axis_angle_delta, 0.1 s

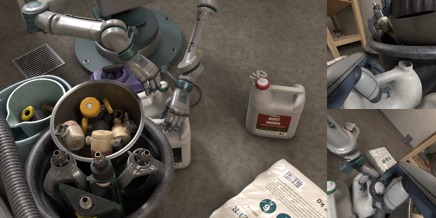R 642 -106 385, 0 0 -100, 82 58 0, 34, tips 16 21 121, 21 72 123, 4 69 123, -12 64 119, -28 65 108. L 697 -90 235, 1 -60 -80, -94 27 -21, 40, tips 15 -20 122, 21 -75 123, 4 -75 122, -12 -76 120, -28 -78 107. Camera 1561 -382 1410, -60 21 -77, 39 92 -5

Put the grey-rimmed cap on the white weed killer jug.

right position: 0.0 0.0 0.0; gripper: 1.9; thumb: 0.3 2.6 -0.8; index: -0.1 -1.9 -0.4; middle: 0.1 -0.9 -0.3; ring: 0.0 0.0 0.0; little: 0.0 0.0 0.0
left position: 0.0 -0.5 -0.8; rotation: -0.08 -0.67 0.74 0.1; gripper: 4.0; index: 0.0 0.0 0.0; middle: 0.0 0.0 0.0; ring: 0.0 0.0 0.0; little: 0.0 0.0 0.0
